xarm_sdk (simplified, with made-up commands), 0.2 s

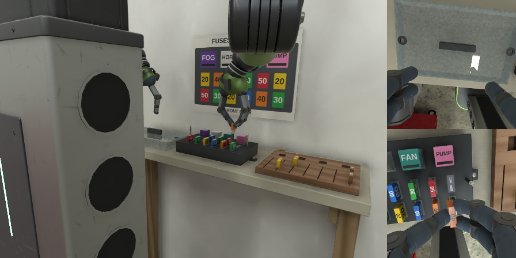R 427 -37 970, -1 -9 -100, -2 -100 9, 2, tips 0 -9 143, 12 10 146, -12 10 146. L 405 312 986, 4 1 -100, -1 -100 -1, 80, tips 0 50 145, 12 -48 147, -12 -48 147. Base. Camera -296 -344 1118, 83 52 -22, 54 -84 1
right.set_servo_cartesian([427.4, -36.5, 970.4, 174.8, 0.2, -1.2])
right.set_gripper_position(13)
right.move_thumb(0.0, -8.9, 142.9)
right.move_index(11.5, 10.0, 145.9)
right.move_middle(-11.5, 10.2, 146.0)
left.set_servo_cartesian([404.9, 311.9, 986.1, -179.3, -2.3, -0.8])
left.set_gripper_position(541)
left.move_thumb(0.0, 49.5, 145.5)
left.move_index(11.5, -47.9, 146.9)
left.move_middle(-11.5, -47.9, 146.9)
base.move(0.0, 0.0, 0.0)

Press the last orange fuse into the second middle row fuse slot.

right.set_servo_cartesian([439.5, 28.5, 964.6, 174.1, 0.2, -1.2])
right.set_gripper_position(0)
right.move_thumb(0.0, 17.1, 126.9)
right.move_index(11.5, -14.9, 132.0)
right.move_middle(-11.5, -14.3, 133.0)
left.set_servo_cartesian([405.0, 312.1, 985.9, -179.3, -2.3, -0.8])
left.set_gripper_position(543)
left.move_thumb(0.0, 49.2, 146.1)
left.move_index(11.5, -48.3, 147.0)
left.move_middle(-11.5, -48.3, 147.0)
